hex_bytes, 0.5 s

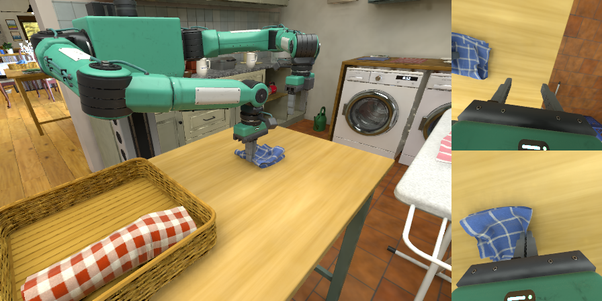R 70 363 653, 0 100 -1, -75 -1 -66, 2. L 251 253 805, 0 100 0, 74 0 67, 65. Base. Camera 380, -1 46 89, 100 3 0

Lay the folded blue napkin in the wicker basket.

7FE7B9631800800800FFF80080080080080080069D800800800
